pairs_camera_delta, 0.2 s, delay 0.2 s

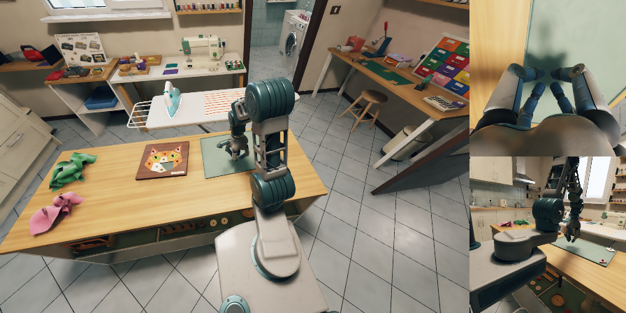R 13 -3 866, 0 62 79, 28 -75 60, 22, tips 0 -21 157, 20 0 157, 0 20 157, -21 0 157. Base. Camera 751, 0 -62 -78

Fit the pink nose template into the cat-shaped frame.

position x=+122 y=-12 z=+10 rotation rx=-0.2 ry=-11.4 rz=-14.5 thumb thumb_x=+0 thumb_y=-1 thumb_z=+0 index index_x=+1 index_y=+0 index_z=+0 middle middle_x=+0 middle_y=+0 middle_z=+0 ring ring_x=+0 ring_y=+0 ring_z=+0 | base forward=+0 left=+0 turn_left=+0.0
